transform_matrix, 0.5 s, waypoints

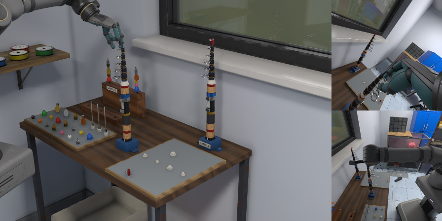R 588 -115 366, 14 -22 -97, -19 -96 19, 9, tips 13 24 105, 13 55 105, 5 37 62. Base. Camera -677 -905 748, 83 41 -38, 43 -90 -2
matrix: 0.972 -0.186 0.144 0.588 -0.153 -0.964 -0.216 -0.115 0.179 0.188 -0.966 0.366; gripper: 0.009; thumb: 0.013 0.024 0.105; index: 0.013 0.055 0.105; middle: 0.005 0.037 0.062
base: 0.000 0.000 0.000

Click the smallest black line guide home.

matrix: 0.973 -0.186 0.136 0.585 -0.157 -0.968 -0.198 -0.114 0.168 0.171 -0.971 0.372; index: 0.013 0.055 0.106; middle: 0.005 0.036 0.062
